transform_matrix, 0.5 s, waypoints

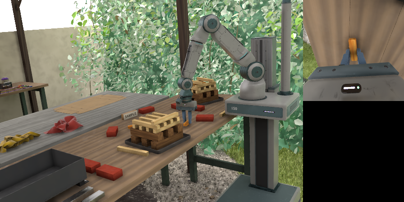R 370 -270 29, -1 -1 -100, 15 -99 1, 21. Base. Camera 1814 643 585, -76 -61 -24, -61 79 -9
matrix: 0.988 0.155 -0.005 0.370 0.154 -0.988 -0.006 -0.270 -0.006 0.005 -1.000 0.029; gripper: 0.021
base: 0.000 0.000 0.000

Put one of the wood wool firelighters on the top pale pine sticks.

matrix: 0.996 0.084 -0.009 0.431 0.084 -0.996 -0.009 -0.269 -0.010 0.008 -1.000 0.119; gripper: 0.016
